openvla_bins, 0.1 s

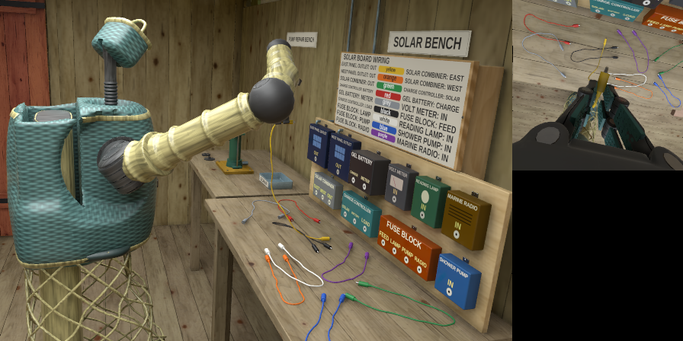R 89 -184 1710, 5 96 27, 20 26 -94, 13. Base. Camera 726, 5 -97 -26

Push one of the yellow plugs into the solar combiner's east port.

131 111 121 129 126 128 1 128 128 128
